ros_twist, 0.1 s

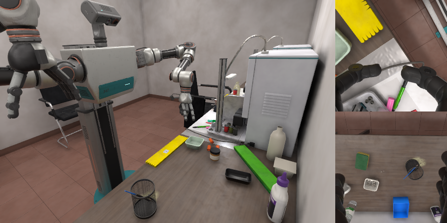R 345 -453 409, 0 0 -100, 0 100 0, 126, tips 0 -75 145, 23 74 147, 0 74 147, -23 74 147. L 428 208 119, -2 -17 -99, -71 70 -10, 24, tips 0 22 129, 23 -102 129, 0 -20 131, -23 -103 129. Base. Camera 848 -655 538, -49 79 -37, 86 51 -5

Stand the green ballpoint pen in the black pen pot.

right_twist: {linear: {x: 0.000, y: 0.000, z: 0.000}, angular: {x: 0.00, y: 0.00, z: 0.00}}
right_gripper: {position: 0.126}
right_thumb: {thumb_x: 0.000, thumb_y: 0.000, thumb_z: 0.000}
right_index: {index_x: 0.000, index_y: 0.000, index_z: 0.000}
right_middle: {middle_x: 0.000, middle_y: 0.000, middle_z: 0.000}
right_ring: {ring_x: 0.000, ring_y: 0.000, ring_z: 0.000}
left_twist: {linear: {x: 0.053, y: 0.206, z: -0.144}, angular: {x: 0.45, y: -0.10, z: -0.55}}
left_gripper: {position: 0.024}
left_thumb: {thumb_x: 0.000, thumb_y: 0.000, thumb_z: 0.000}
left_index: {index_x: 0.000, index_y: 0.000, index_z: 0.000}
left_middle: {middle_x: 0.000, middle_y: 0.000, middle_z: 0.000}
left_ring: {ring_x: 0.000, ring_y: 0.000, ring_z: 0.000}
cmd_vel: {linear: {x: 0.000, y: 0.000}, angular: {z: 0.00}}
